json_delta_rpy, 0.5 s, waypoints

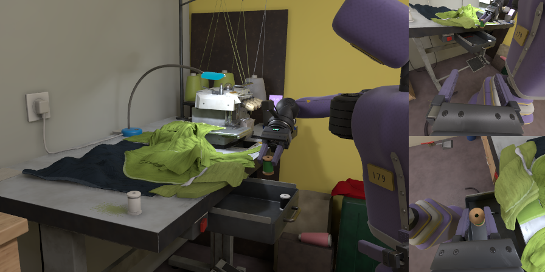R 211 -297 174, 60 53 -60, 66 -75 0, 26. L 226 115 154, 1 -98 -17, -100 -2 5, 68. Camera 675 550 447, -32 -92 -22, -94 33 0

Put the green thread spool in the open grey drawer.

{"right": {"position": {"x": 4.5, "y": -5.3, "z": -111.2}, "rotation": {"roll": -0.4, "pitch": 0.5, "yaw": -0.6}, "grip": 0.02}, "left": {"position": {"x": 0.2, "y": -0.2, "z": -0.1}}}
